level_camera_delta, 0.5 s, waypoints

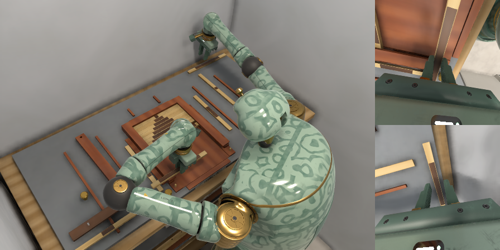R 128 1040 1360, -10 99 12, -61 -16 77, 30. L 24 1052 696, -1 100 0, 62 0 -78, 17. Base. Camera 1137, 4 76 65, 100 -5 0

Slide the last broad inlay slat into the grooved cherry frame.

R498549501500499500500 L571512529500500499495
